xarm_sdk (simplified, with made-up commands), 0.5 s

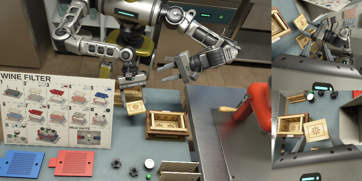R 459 154 115, 48 36 -80, 47 -88 -11, 74. L 396 238 258, 9 -78 -61, -38 -60 71, 36. Base. Camera 1053 222 883, -65 -8 -76, -25 96 12
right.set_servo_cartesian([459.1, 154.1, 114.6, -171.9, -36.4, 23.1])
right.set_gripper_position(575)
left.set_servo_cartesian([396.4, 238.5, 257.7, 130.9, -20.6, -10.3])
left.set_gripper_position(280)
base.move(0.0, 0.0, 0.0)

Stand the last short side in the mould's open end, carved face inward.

right.set_servo_cartesian([409.9, 131.1, 148.3, -162.8, -45.3, 35.5])
right.set_gripper_position(499)
left.set_servo_cartesian([396.4, 235.5, 255.7, 130.8, -19.6, -9.7])
base.move(-0.1, 0.0, 0.0)
